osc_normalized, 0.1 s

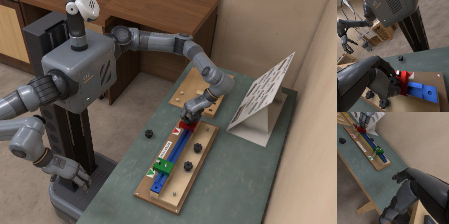R 338 -420 183, 0 -1 -100, 91 42 0, 96, tips 17 -13 122, 29 106 123, 6 107 125, -18 107 121. L 520 132 114, 0 -1 -100, 70 72 0, 28, tips 18 -24 124, 25 -68 124, 6 -70 124, -14 -43 57. Camera 907 -859 1179, -32 64 -70, 86 50 6

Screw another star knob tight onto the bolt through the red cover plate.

[-0.002, -0.002, 0.000, 0.000, 0.000, 0.000, -1.00, 0.000, 0.000, 0.000, 0.000, 0.000, 0.000, 0.000, 0.000, 0.000, 0.000, 0.000, 0.000, 0.000, -0.002, 0.000, 0.003, 0.006, 0.087, 0.37, 0.000, 0.007, 0.000, 0.000, -0.006, 0.000, 0.000, 0.000, 0.000, 0.000, 0.000, 0.000]
